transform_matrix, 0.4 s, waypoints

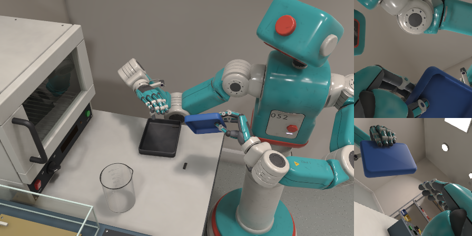R 251 -324 114, 57 46 -68, 48 49 73, 63, tips 10 -18 75, 14 80 75, 3 81 76, -8 81 73, -19 78 61. L 269 -174 145, -20 -98 -9, 90 -15 -41, 0, tips 11 -25 81, 14 -34 83, 3 -34 82, -9 -33 80, -18 -35 72. Camera 845 -122 671, -72 -19 -67, -25 97 -1
right matrix: -0.669 0.476 0.570 0.251 0.741 0.488 0.462 -0.324 -0.058 0.732 -0.679 0.114; gripper: 0.063; thumb: 0.010 -0.018 0.075; index: 0.014 0.080 0.075; middle: 0.003 0.081 0.076; ring: -0.008 0.081 0.073; little: -0.019 0.078 0.061
left matrix: -0.391 0.897 -0.205 0.269 0.162 -0.152 -0.975 -0.174 -0.906 -0.414 -0.086 0.145; gripper: 0.000; thumb: 0.011 -0.025 0.081; index: 0.014 -0.034 0.083; middle: 0.003 -0.034 0.082; ring: -0.009 -0.033 0.080; little: -0.018 -0.035 0.072

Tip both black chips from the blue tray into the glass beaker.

right thumb: 0.010 -0.019 0.075; index: 0.014 0.081 0.075; middle: 0.003 0.081 0.077; ring: -0.008 0.082 0.073; little: -0.019 0.078 0.060
left matrix: -0.112 0.968 -0.225 0.266 0.190 -0.202 -0.961 -0.174 -0.975 -0.150 -0.161 0.152; thumb: 0.011 -0.045 0.071; index: 0.012 -0.018 0.074; middle: 0.003 -0.030 0.079; ring: -0.008 -0.029 0.078; little: -0.018 -0.034 0.071
